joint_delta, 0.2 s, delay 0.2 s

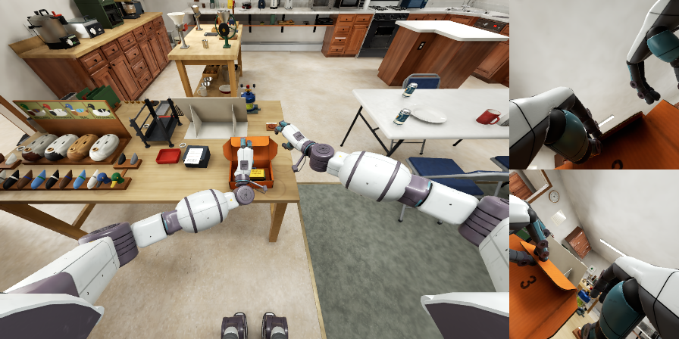R joints 57 51 -71 104 -29 -24 85, 769 -133 998, 68 22 -70, 57 43 70, 50, tips 21 23 154, 30 93 154, 6 94 154. L joints 43 29 -72 94 -80 -70 111, 733 36 988, 98 3 -19, -19 0 -98, 0, tips 22 -47 153, 30 -68 156, 6 -68 155. Torso joints 559. Base. Head 0 50. Camera 117 0 1535, 64 0 -77, 0 -100 0

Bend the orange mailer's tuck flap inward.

R502500500500501500499499t500501500i500500500m500499500 L500499500499504503497500t500496499i500504499m500502500 B500500500
